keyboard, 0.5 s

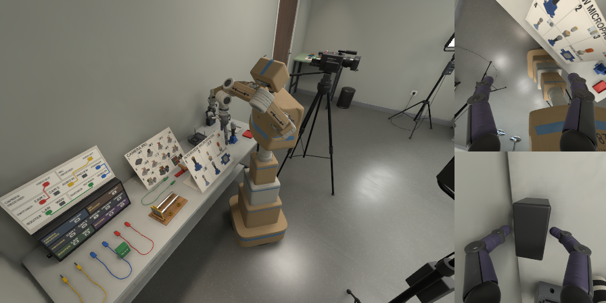R -173 1119 1930, -15 98 10, 81 18 -56, 68, tips 0 -43 146, 0 42 146. L -20 721 1046, 0 100 0, -20 0 98, 126, tips 0 75 146, 0 -74 147. Base. Camera 2033, 0 63 78, 100 0 0

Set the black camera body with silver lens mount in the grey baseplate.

R> a2 f2 s1 x7 thumb 0 6 0 index 0 -6 0
